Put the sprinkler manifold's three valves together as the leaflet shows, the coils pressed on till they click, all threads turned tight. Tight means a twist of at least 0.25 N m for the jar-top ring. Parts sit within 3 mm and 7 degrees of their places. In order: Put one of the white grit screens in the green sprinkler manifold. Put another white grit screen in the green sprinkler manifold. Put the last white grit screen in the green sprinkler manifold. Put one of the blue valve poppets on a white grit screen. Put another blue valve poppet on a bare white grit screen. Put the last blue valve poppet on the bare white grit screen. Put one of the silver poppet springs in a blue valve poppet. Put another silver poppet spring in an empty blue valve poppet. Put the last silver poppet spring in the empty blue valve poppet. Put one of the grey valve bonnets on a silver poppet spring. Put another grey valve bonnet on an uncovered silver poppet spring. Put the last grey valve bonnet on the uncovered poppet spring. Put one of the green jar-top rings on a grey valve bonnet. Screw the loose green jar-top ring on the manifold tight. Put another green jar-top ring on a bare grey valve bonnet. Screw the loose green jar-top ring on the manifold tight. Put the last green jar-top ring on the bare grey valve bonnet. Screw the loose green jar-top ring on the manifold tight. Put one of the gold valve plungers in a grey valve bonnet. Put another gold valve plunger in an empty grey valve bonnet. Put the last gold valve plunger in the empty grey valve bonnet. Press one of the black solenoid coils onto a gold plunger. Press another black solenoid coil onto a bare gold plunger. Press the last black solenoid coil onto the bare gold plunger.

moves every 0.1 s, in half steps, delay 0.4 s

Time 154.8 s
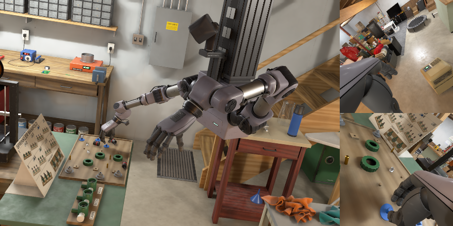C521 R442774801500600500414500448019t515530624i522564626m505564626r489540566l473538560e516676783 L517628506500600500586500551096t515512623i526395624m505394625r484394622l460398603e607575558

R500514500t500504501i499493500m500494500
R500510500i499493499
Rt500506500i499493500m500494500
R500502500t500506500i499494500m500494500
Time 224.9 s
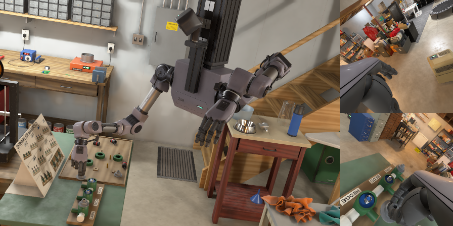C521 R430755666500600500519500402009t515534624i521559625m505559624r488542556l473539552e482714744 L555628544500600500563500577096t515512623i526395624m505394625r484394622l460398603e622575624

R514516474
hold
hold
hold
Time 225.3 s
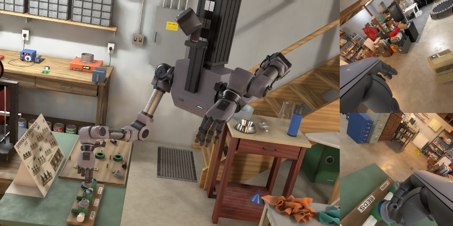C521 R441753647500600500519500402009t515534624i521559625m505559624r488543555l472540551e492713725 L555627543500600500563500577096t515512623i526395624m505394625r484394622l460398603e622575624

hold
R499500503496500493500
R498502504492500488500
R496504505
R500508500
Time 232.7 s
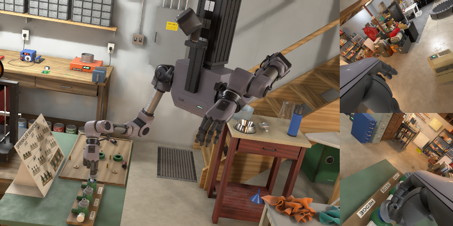C521 R442754671501600500519500402010t515534623i522559625m505560625r488543556l472540551e492718749 L555628544500600500563500577096t515512623i526395624m505394625r484394622l460398603e622575624

R504502502491500508500
R503504505493500507500
R501506502
R500512500
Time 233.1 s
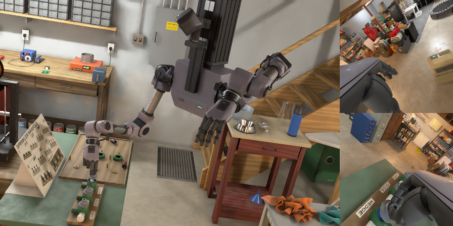C521 R442754671500600500519500402010t515534623i522559625m505560625r488543556l472540551e493718749 L555628544500600500563500577096t515512623i526395624m505394625r484394622l460398603e622575624

R500512500
R500510500
R500510500
R500510500
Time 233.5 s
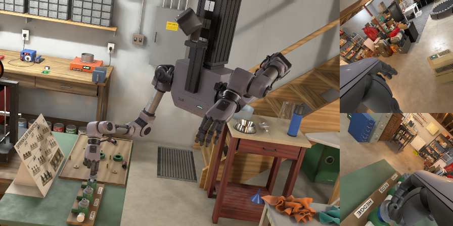C521 R443755671496600495519496402010t515534623i522559625m505560625r488543556l472540551e495719752 L555628544500600500563500577096t515512623i526395624m505394625r484394622l460398603e622575624

R500510500
R500512500
R500512500t500507498i500497499m500494497
R500508500t500502499i500499499m500498499
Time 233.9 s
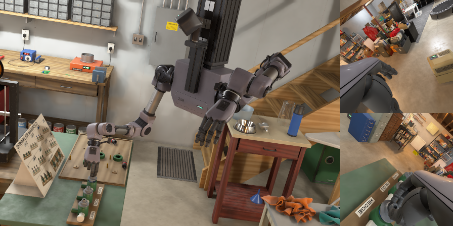C521 R443758671496600495519496402010t515534623i522559625m505560625r488543556l472540551e495719752 L555628544500600500563500577096t515512623i526395624m505394625r484394622l460398603e622575624

Rt500499500i500501500m500501500
hold
Ri500501500m500501500
Rt500499500i500501500m500501500
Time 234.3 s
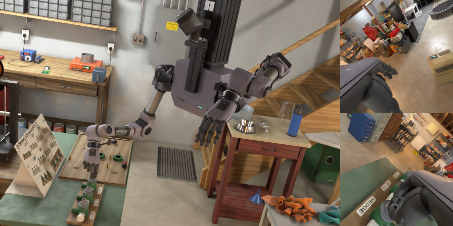C521 R443760671496600495519496402010t515534623i522559625m505560625r488543556l472540551e496719752 L555628544500600500563500577096t515512623i526395624m505394625r484394622l460398603e622575624

Rt500497500i500503500m500503500
Rt500496500i500504500m500504500
Rm500504500r500499502l500499501
R499498503r500499505l500499504
R497480514t500496501i500505501m500505500r500497506l501498505
R492466532502500499500t500492501i501509501m500507500r500498506l500498505
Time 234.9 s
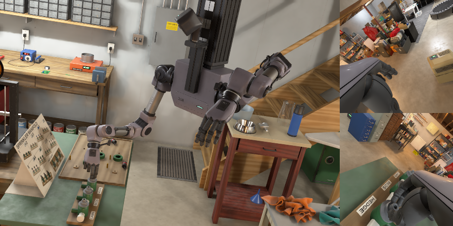C521 R443760671496600495519496402015t515532624i522561624m505562625r488543556l472540551e496719752 L555628544500600500563500577096t515512623i526395624m505394625r484394622l460398603e622575624

R480480565t500489501i501511501m500510500r500499505l500499504
R472508597503500498500t500488500i501512500m500511500r500500504l500500503
R468524616505500497500t500488500i501511500m500511500
R469526618505500497500t500488500i501511500m500511500l500500501
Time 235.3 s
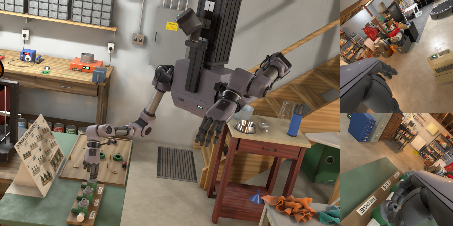C521 R443759672496600495519496402023t515528624i522565625m505567625r488541560l473538555e495719753 L555628544500600500563500577096t515512623i526395624m505394625r484394622l460398603e622575624

R468526621t500490500i501509500m500509500
R468528621503500498500
R468526616
R468528616501500497500
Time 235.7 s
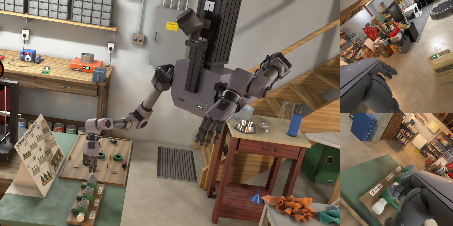C521 R438758690497600498519498402050t515515624i523580625m505580625r489540566l473538559e487714773 L555628544500600500563500577096t515512623i526395624m505394625r484394622l460398603e622575624

R469532613
R471534602501500497500
R478534581
R485530555
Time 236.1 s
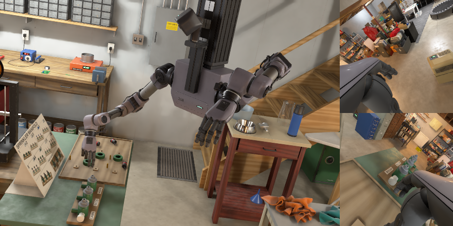C521 R431764714498600500519500402068t515505624i524588625m505588625r489540566l473537559e477698797 L555628544500600500563500577096t515512623i526395624m505394625r484394622l460398603e622575624

R493520526
R499508510
hold
hold
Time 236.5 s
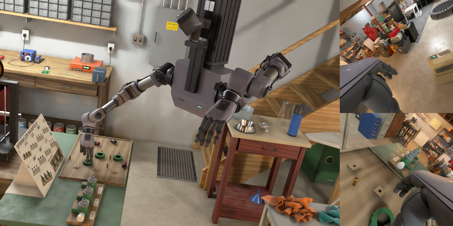C521 R426770735500600500519500402069t515505624i524588625m505589625r489540566l473537559e471685807 L555628544500600500563500577096t515512623i526395624m505394625r484394622l460398603e622575624

hold
hold
R499510498
R499522498
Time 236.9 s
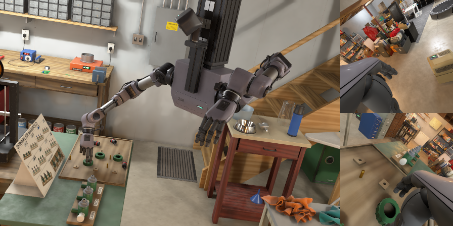C521 R425773738500600500519500402069t515505624i524588625m505589625r489540566l473537559e471684807 L555628544500600500563500577096t515512623i526395624m505394625r484394622l460398603e622575624

R499528498
R500524500t500502500i500498500m500498500
R500518500t500505500i500495500m500495500
R500512500t500508500i499492500m500491500
Rt500510500i499490500m500490500
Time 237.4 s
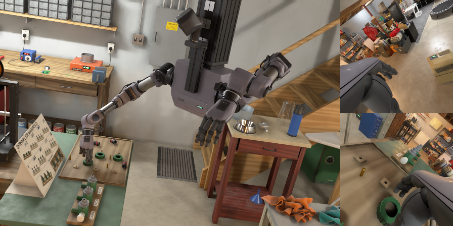C521 R425776738500600500519500402069t515505624i524588625m505589625r489540566l473537559e472687806 L555628544500600500563500577096t515512623i526395624m505394625r484394622l460398603e622575624

Rt500501500i500498500m500497500
Rt501506500i500498500m500498500r500500499
Rt501515498i500495499m500495498r500500497l500500498
Rt501523497i499490499m500491498
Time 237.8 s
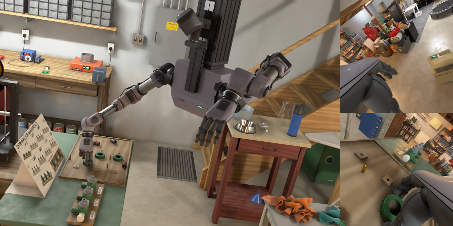C521 R425779738500600500519500402056t515510624i524582625m505582625r489540566l473537559e474691803 L555628544500600500563500577096t515512623i526395624m505394625r484394622l460398603e622575624

Rt501520497r500500497l500500497
Rt501522496i499487498m500488497r500500497
Rt502521496l500500498
R501496497r500500497l500500498
R498474482500492500500t502522496i499488499m500488498r500501497l500500498
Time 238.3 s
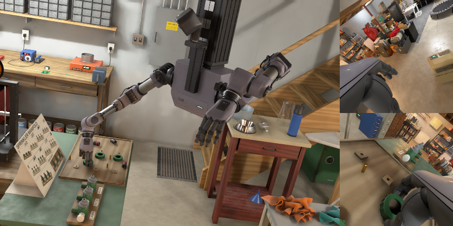C521 R425779738500600500519500402052t515514624i524581625m505580625r489540564l473537558e474691803 L555628544500600500563500577096t515512623i526395624m505394625r484394622l460398603e622575624

R494448461500480500500
R487430428500464500500m500489498r500501498l500501498
R485424400500452500500
R483420382500444500500
